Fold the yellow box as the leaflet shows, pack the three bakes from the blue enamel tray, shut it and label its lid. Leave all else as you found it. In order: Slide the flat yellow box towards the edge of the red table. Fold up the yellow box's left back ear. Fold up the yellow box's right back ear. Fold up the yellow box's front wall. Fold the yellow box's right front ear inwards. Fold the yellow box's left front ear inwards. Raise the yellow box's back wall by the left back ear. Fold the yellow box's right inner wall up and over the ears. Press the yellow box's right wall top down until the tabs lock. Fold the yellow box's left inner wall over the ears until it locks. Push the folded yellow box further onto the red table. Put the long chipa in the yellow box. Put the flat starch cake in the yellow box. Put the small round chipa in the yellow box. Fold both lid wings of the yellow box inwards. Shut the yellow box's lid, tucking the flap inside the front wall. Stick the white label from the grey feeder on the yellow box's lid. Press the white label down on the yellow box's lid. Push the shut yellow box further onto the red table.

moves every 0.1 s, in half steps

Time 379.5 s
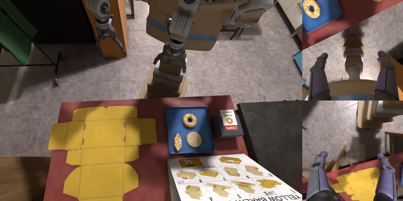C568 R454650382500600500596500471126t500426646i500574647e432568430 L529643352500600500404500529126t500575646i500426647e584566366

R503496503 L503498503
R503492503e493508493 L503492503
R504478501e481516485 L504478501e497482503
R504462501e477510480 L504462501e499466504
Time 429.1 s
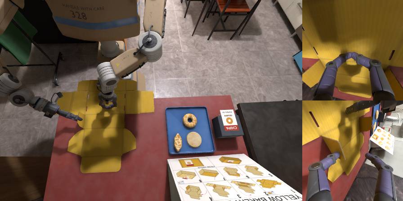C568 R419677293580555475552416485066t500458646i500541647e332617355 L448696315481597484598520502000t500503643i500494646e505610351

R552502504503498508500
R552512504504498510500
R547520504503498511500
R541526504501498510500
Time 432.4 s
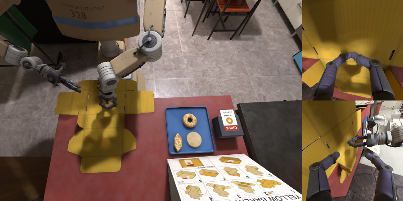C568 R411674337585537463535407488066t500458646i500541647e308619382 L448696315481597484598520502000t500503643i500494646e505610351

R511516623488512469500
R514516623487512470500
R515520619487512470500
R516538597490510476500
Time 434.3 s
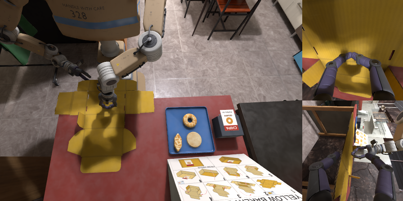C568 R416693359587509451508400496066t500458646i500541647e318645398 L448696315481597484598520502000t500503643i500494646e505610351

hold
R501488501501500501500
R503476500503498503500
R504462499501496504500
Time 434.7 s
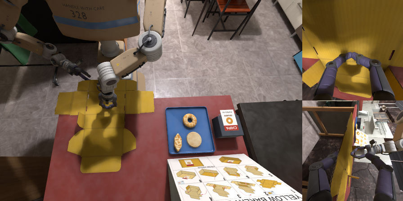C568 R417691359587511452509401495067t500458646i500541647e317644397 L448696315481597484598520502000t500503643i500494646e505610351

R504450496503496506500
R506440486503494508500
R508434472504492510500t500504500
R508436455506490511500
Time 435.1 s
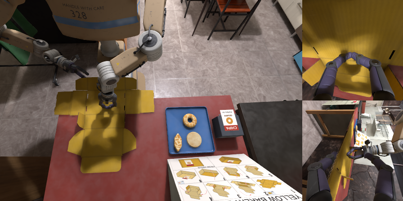C568 R418679355588518457516402492071t500454646i500541647e311635394 L447695315481597483598520502000t500503643i500494646e505609351

R509444442504490513500t500507500e485448452
R511458432503490514500t500508499
R514470426506490517500t500509499
R516486426509490523500
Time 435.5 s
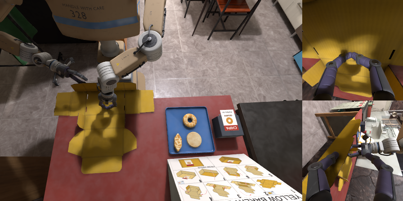C568 R419673342588531465528405488068t500457646i500541647e310626384 L447695315481597483598520502000t500503643i500494646e505609351

R516498426509492528500t500508500
R514510435509494528500t500506500
R512516448507494524500
R508512469504496516500t500502500
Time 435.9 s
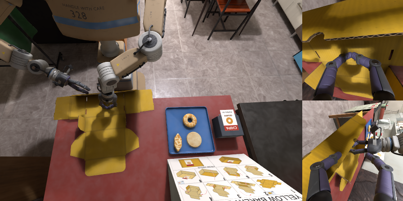C568 R422675331584546471543411484061t500463646i500541647e315622372 L448696315481597484598520502000t500503643i500494646e505610351

R503504486t500499500
R501500496
R500498503497502500500t500496501
R496488527493504487500t500495501
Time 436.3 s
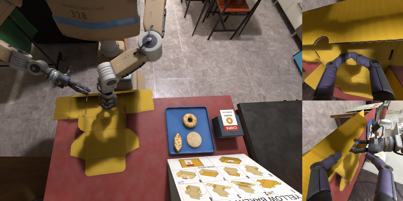C568 R422676330583549472546413484061t500464646i500541647e316621371 L448696315481597484598520502000t500503643i500494646e505610351

R489478557490506473500t500495501
R485484575487510468500t500495500
R485496578487510470500t500496500
R486510576490508479500e488526552
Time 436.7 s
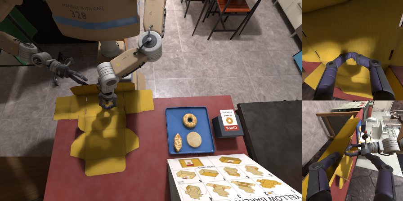C568 R419673345589528463526404489067t500457646i500541647e310626384 L448695315481597484598520502000t500503643i500494646e505610351

R484522565494506489500t500499500
R469536534500502503500t500501500
R453542502506498514500
R449540489509494520500
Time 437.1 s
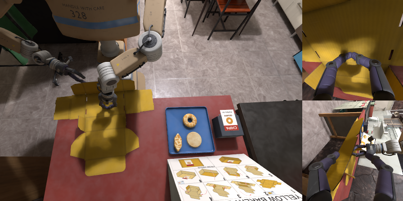C568 R411681350587532463529405488067t500458646i500541647e307626390 L448696315481597484598520502000t500503643i500494646e505610351

R456532488507494518500
R469524492506496514500
R480514494504498510500
R491506497
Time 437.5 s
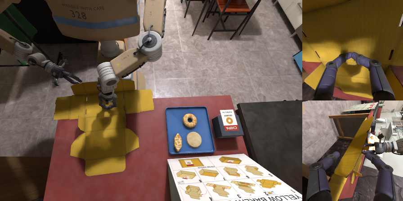C568 R404686348585541466538409485067t500458646i500541647e305622390 L448696315481597484598520502000t500503643i500494646e505610351

hold
hold
hold
R513488513497500492500 L503512508
R526480522494498483500 L503516508
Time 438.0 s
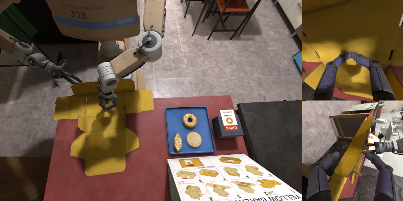C568 R405686348585540466538408486067t500458646i500541647e305622390 L448696315481597484598520502000t500503643i500494646e505610351

R530478527493498482500 L503516514
R530478524493498482500 L502516521
R528478522493498482500 L500516528
R527478518494498483500 L502516530
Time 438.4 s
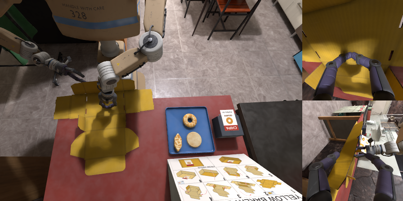C568 R411681354591525466524403491067t500458646i500541647e307626391 L447696316481597483598520502000t500503643i500494646e506610351

R521476504496498490500 L502516524
R513476490
R507484490499500499500
hold
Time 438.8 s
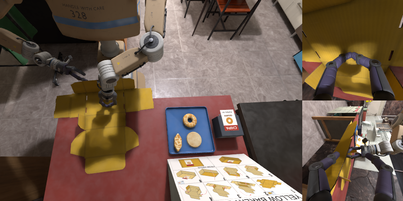C568 R414677353592521467519402493067t500458646i500541647e308627390 L447696318481597483598520502000t500503643i500494646e507610351

hold
hold
R503494494
R504490487
R507484479500498503500
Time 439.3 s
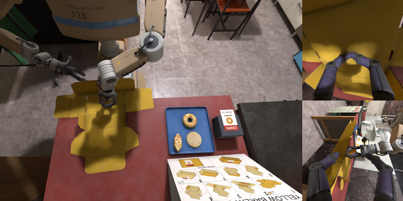C568 R414676351592520466519402493067t500458646i500541647e308627390 L447696318481597483598520502000t500503643i500494646e507610351

R510480470501498504500
R511478460503496508500e505480466
R514480452504494513500t500501500
R517486446506492517500
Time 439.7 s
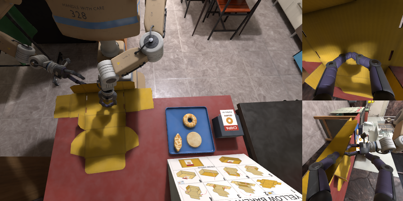C568 R416673345592525469523403492067t500457646i500541647e309623384 L447696318481597483598520502000t500503643i500494646e507610351

R517492446506492520500
R515500448506494523500t500502500
R515508450506494523500
R514512457504496521500
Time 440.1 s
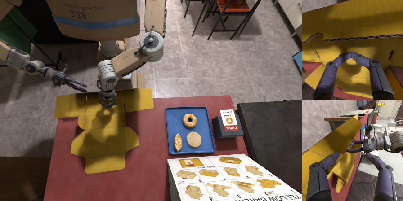C568 R419673333588540476539408489066t500459646i500541647e313620374 L447696318481597483598520502000t500503643i500494646e507610351

R511514466503496520500
R508510480502498513500
hold
R503500497t500499500
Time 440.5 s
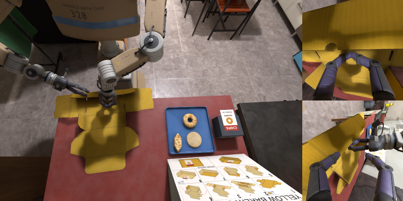C568 R421676328585549479547413487065t500460646i500541647e316619369 L447696318481597483598520502000t500503643i500494646e507610351

R501498501
R493486527494502486500
R483476554490506473500
R479484575490510468500t500498500
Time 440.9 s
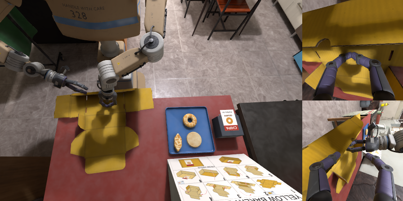C568 R419673333588540476539409489064t500460646i500541647e313620375 L447696318481597483598520502000t500503643i500494646e507610351

R478496582490510468500
R479512578491508477500t500498500
R478524565494506489500
R466534534500502503500e489494520
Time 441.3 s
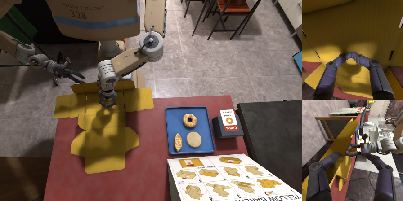C568 R414675348592525469524403492066t500458646i500541647e307625388 L447696318481597483598520502000t500503643i500494646e507610351

R453540502504496516500
R452538483506494520500
R457534483507494518500
R467524488506496514500
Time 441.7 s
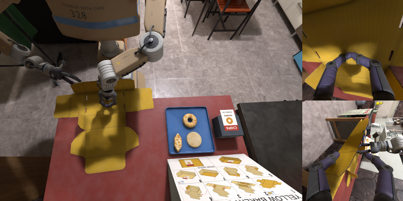C568 R405683346589536473535407489067t500458646i500541647e305620388 L447696318481597483598520502000t500503643i500494646e507610351

R480514492503498508500
R491506497500500506500
R497500500500500503500
R501498501
